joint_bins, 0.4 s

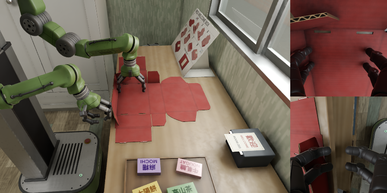R joints -16 -59 54 105 145 95 -12, 352 -147 23, 38 0 -93, -93 1 -38, 25, tips 18 -21 131, 18 20 131, -18 20 131, -18 -20 131. L joints -17 -9 52 61 48 -131 -116, 478 73 16, 0 0 -100, 100 -1 0, 110, tips 18 64 146, 18 -63 146, -18 -62 146, -18 64 146. Torso joints 647. Base. Camera 500 -739 646, 5 76 -65, 100 -6 0

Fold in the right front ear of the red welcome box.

119 159 137 98 118 148 127 50 128 128 128 128 128 128 128 128 128 128 128 128 128 128 126 129 127 130 127 223 128 128 128 128 128 128 128 128 128 128 128 129 127 128 128 128
